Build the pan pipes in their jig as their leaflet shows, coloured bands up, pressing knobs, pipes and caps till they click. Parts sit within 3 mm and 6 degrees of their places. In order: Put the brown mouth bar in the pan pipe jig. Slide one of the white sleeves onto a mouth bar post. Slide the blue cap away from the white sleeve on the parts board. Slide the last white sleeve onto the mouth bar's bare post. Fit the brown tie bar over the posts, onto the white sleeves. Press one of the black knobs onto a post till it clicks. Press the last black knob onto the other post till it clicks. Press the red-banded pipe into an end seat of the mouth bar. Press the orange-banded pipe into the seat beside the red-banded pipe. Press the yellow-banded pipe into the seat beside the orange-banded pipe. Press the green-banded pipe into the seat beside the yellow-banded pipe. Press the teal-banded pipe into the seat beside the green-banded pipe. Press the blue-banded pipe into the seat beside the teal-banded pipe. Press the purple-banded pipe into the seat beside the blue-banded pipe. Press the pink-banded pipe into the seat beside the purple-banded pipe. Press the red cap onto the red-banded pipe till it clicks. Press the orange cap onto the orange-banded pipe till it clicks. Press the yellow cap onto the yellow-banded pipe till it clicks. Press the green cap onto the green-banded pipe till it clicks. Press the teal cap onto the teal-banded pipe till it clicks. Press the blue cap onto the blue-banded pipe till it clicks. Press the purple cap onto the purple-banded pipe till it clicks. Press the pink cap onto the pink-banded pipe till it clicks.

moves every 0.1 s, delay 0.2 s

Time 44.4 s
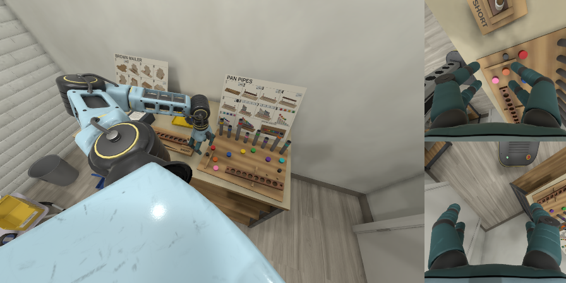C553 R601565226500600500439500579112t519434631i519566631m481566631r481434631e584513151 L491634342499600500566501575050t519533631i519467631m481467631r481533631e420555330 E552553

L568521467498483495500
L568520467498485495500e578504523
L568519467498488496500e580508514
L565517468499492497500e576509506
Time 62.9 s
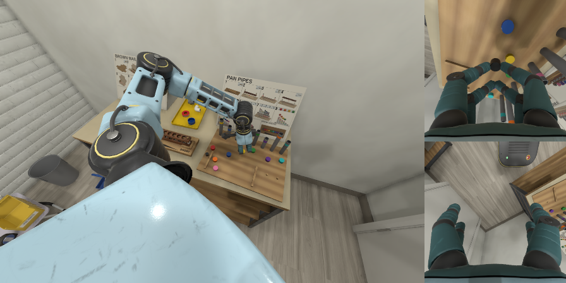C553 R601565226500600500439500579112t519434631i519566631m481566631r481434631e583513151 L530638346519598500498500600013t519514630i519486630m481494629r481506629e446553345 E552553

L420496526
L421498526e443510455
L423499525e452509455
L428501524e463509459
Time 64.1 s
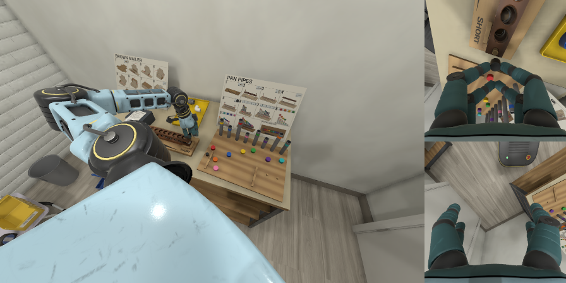C553 R601565226500600500439500579112t519434631i519566631m481566631r481434631e584513151 L475637365518598500499500600013t519514630i519486630m481494629r481506629e410558318 E552553

hold
L500499498
hold
L500499498
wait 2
L493499499t500485493i500524488m500520488r500480488
L488500499t500475487i500536476m500532476r500469476
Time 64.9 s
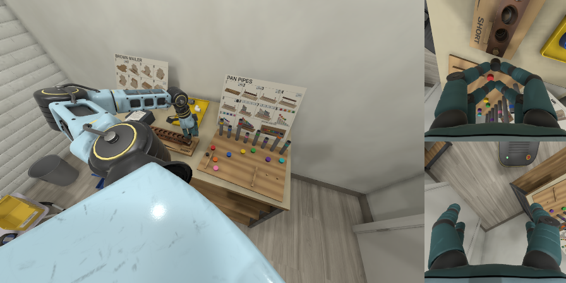C553 R601565226500600500439500579112t519434631i519566631m481566631r481434631e584513151 L475637365518598500499500600013t519514630i519486630m481494629r481506629e410558318 E552553

L488503499t500473484i500540471m500535471r500465471
L493506499
L498508499
L500509499t499474486
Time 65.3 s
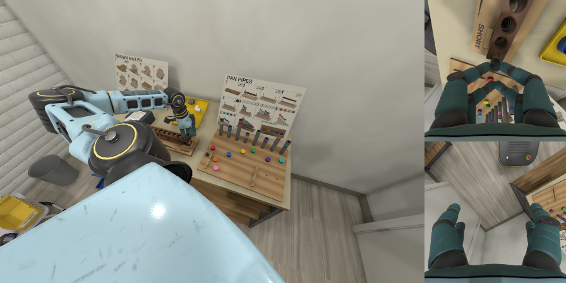C553 R601565226500600500439500579112t519434631i519566631m481566631r481434631e584513151 L472638365518598500499500600010t519513629i519486630m481495629r481505629e409558316 E552553

L500510499
L500510499
L500511499
L500510499
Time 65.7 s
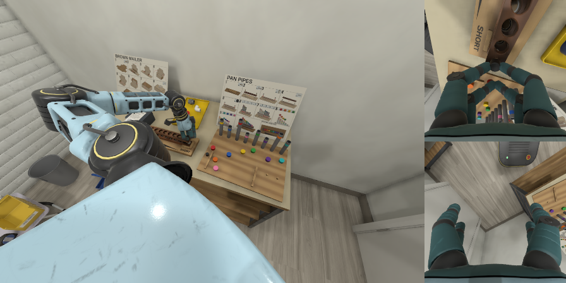C553 R601565226500600500439500579112t519434631i519566631m481566631r481434631e584513151 L472641365518598500499500600010t518513629i519486630m481495629r481505629e409558317 E552553

L500509499e502502503
Le501504501
Lt500473484i500539472
hold
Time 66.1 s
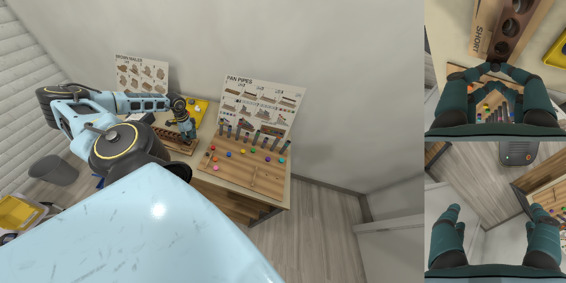C553 R601565226500600500439500579112t519434631i519566631m481566631r481434631e584513152 L472643366517598501499500600010t518513629i519487629m481495629r481505629e410557319 E552553

hold
L499504499t500479489i500531481m500528480r500472480
L499501499t500493498i500512496m500510495r500490495
L499499499t500501500i500499500m500499500r500501500
L499498499t500503500i500497500m500497500r500503500
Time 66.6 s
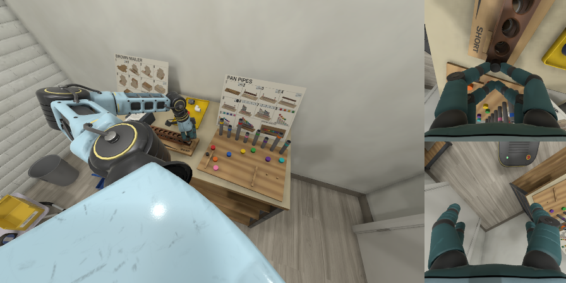C553 R601565226500600500439500579112t519434631i519566631m481566631r481434631e584513152 L472642366517599501499500600010t518513629i519487630m481495629r481505629e410558319 E552553

L499497499t500504500i500495500m500495500r500505500
L500495499t500510501i500490501m500486501r500514501
L500489499t500510501m500486501r500514501
L501484498t500504501i500495501m500488501r500512501
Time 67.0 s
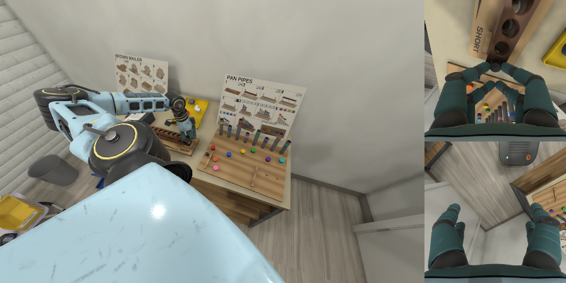C553 R601564226500600500439500579112t519434631i519566631m481566631r481434631e584513151 L472642365518598500499500600019t518518629i519483630m481491629r481509629e410558317 E552553

L508485493500501499500r500507501
L519490487500503496500
L533500477500506490500e502505501
L544510470499510485500e503505504
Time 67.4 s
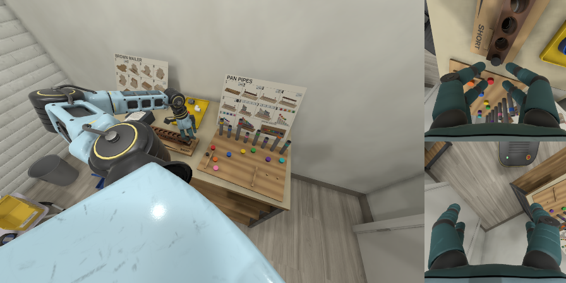C553 R601564226500600500439500579112t519434631i519566631m481566631r481434631e584513151 L474637364519598500500500600031t518524631i519476631m481478631r481522631e409557316 E552553

L547522468499512482500e509500513
L543531471498511483500e517494524
L530531478499508488500e519490526
L518526486499504493500e517494521
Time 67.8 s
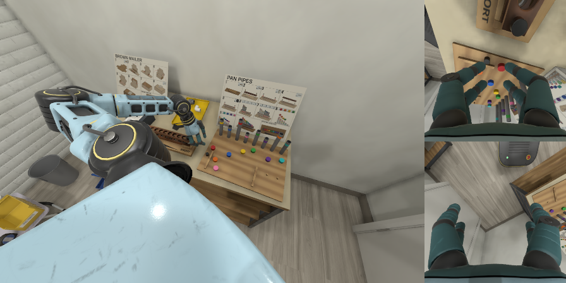C553 R601565226500600500439500579112t519434631i519566631m481566631r481434631e584513151 L487640356532595497509500600031t518523631i519476631m481477631r481523631e410558319 E552553

L508515492e511496513
L503506496
hold
L500500499
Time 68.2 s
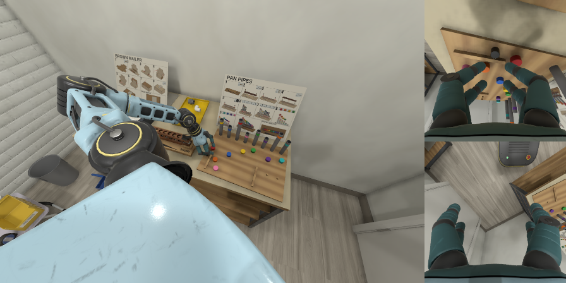C553 R601565226500600500439500579112t519434631i519566631m481566631r481434631e584513151 L495650349542591493516500599031t518523631i519476631m481477631r481523631e416556326 E552553

hold
L500502500t501497500i500504500m500503500r500497500
L500510500t501494499i500510497m500509498r500490497
L501519500501500500500t500497500i500503500m500502500r500497500
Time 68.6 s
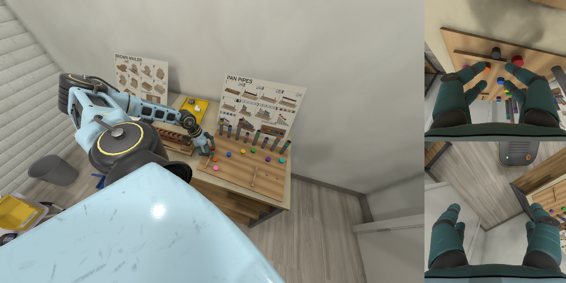C553 R601565226500600500439500579112t519434631i519566631m481566631r481434631e584513151 L496650349542591493516500599031t518523631i519476631m481477631r481523631e417555327 E552553

L501520499t500493498i500512496m500511497r500488496
L501515500t500501501i500498501m500498501r500503501e513499513
L500508499i500497501r500503501
hold
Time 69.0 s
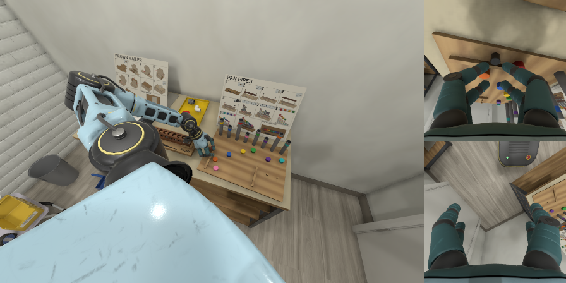C553 R601565226500600500439500579112t519434631i519566631m481566631r481434631e584513151 L496655350542591493516500599019t519518630i519483630m481483630r481517630e420556330 E552553

hold
hold
hold
L501500500t500495500i500504500m500504500r500496500
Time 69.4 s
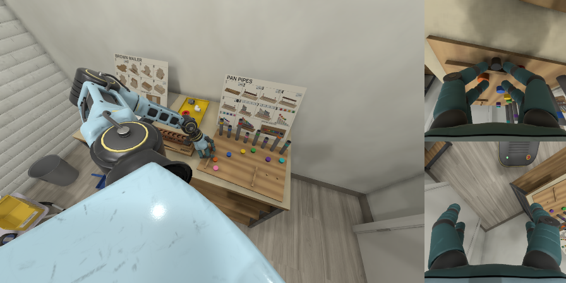C553 R601565226500600500439500579112t519434631i519566631m481566631r481434631e584513151 L496658350542591494516499599023t519520631i519480631m481481631r481519631e422555332 E552553

hold
L501500500t500495500r500496500
Lt500495500i500504500m500504500r500496500
Lt500499500i500499500m500504500r500496500
Lr500496500
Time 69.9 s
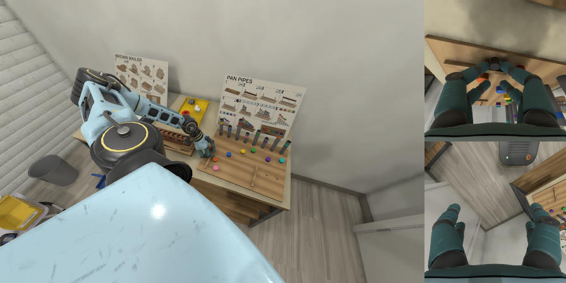C553 R601565226500600500439500579112t519434631i519566631m481566631r481434631e584513151 L497658350542591494516500599016t519515631i519483631m481484631r481516631e422555332 E552553

L500498499t500497499i500504499m500502499r500498499
L499495499t500493497i500511497m500506497r500493497
L499485499t500489496i500516495m500511495r500489495
L497473500500499500500i500515494m500511495r500489495
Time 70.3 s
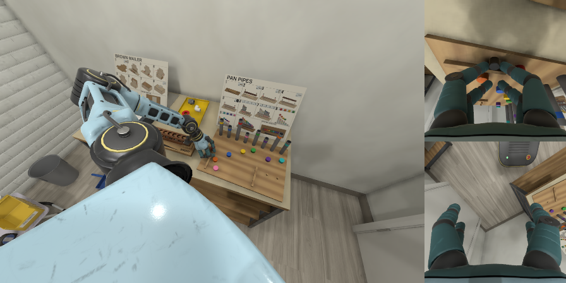C553 R601565226500600500439500579112t519434631i519566631m481566631r481434631e584513151 L497657350542591494516499599014t519513631i519484631m481488630r481511630e422555332 E552553

L487458505500495500500t500490496i500515494m500508497e474490475
L475449510500490500500
L458450517500485500500
L446457522499481500500
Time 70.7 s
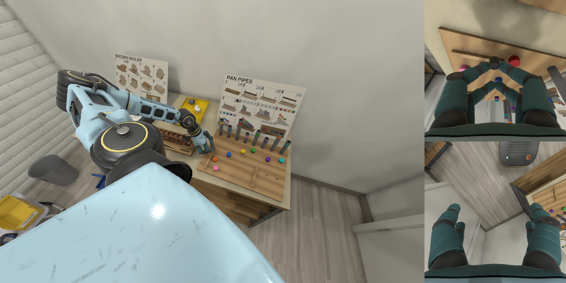C553 R601565226500600500439500579112t519434631i519566631m481566631r481434631e584513151 L493645352542591496511499599012t519512631i519485631m481494628r481506628e413552323 E552553

L436468526499477500500
L432478529500475500500e479494455
L429486530500473500500e485497462
L428491531500473500500e489499469
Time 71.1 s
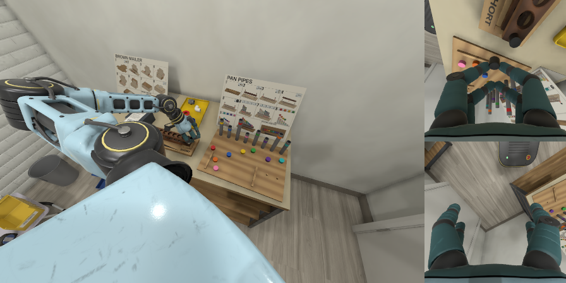C553 R601565226500600500439500579112t519434631i519566631m481566631r481434631e584513151 L476633359542591505489500599012t519512631i519485631m481494628r481506628e405549311 E552553

L427496531500473500500e493500477
L427500531500474500500e495503483
L427504531500476500500e497507490
L428506531500478500500e499510499
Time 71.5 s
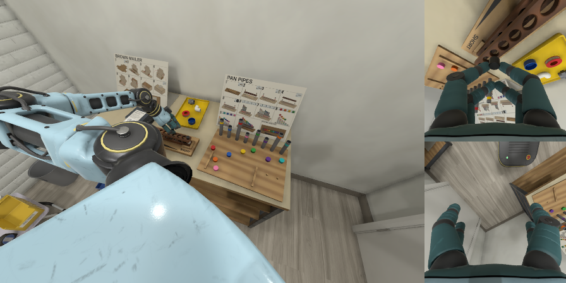C553 R601564226500600500439500579112t519434631i519566631m481566631r481434631e584513151 L447630372538591519454500589012t519512631i519485631m481494628r481506628e400548297 E552553

L431509530500483501500e502513506
L436511528501489501500e504515513
L450511522501494501500e505515514
L465510515e504512512
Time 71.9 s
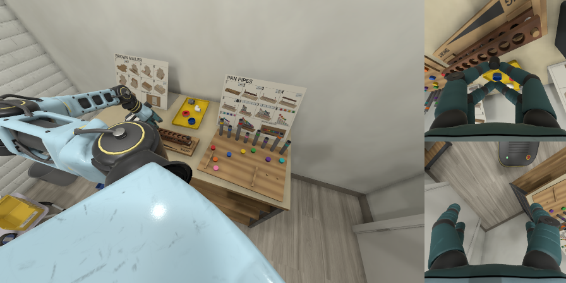C553 R601565226500600500439500579112t519434631i519566631m481566631r481434631e584513151 L423633383534590526437501577012t519512631i519485631m481494628r481506628e401553299 E552553

L481507507e503508507
hold
L498499500t500494498i500511496m500501500r500499500
Lt500497499i500507497m500498501r500502501
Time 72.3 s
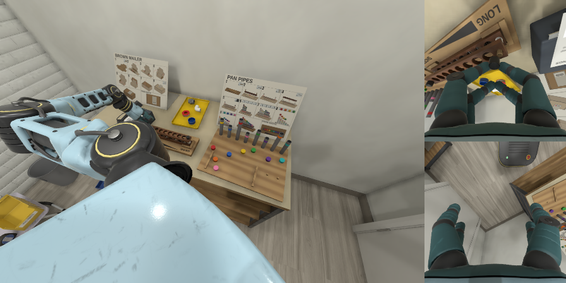C553 R601564226500600500439500579112t519434631i519566631m481566631r481434631e584513151 L414636387533590527435501576012t519512631i519485631m481494628r481506628e402557301 E552553

hold
Lt500496499
Li500507498
L499499500
